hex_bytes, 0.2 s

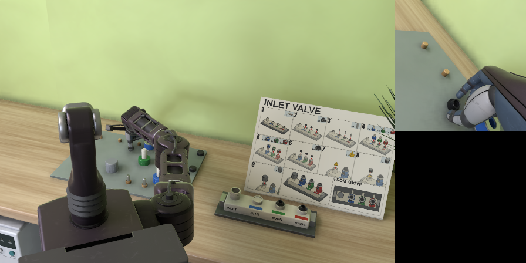R -193 853 1331, -5 100 7, -6 -7 100, 13, tips 13 21 105, 13 58 106, 5 36 62, -9 34 55, -18 32 50. Base. Camera 877, 2 51 86, 100 -5 0

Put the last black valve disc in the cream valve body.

7F68077F5800800800EEC800800800800800800800800800800800800800800800800800800
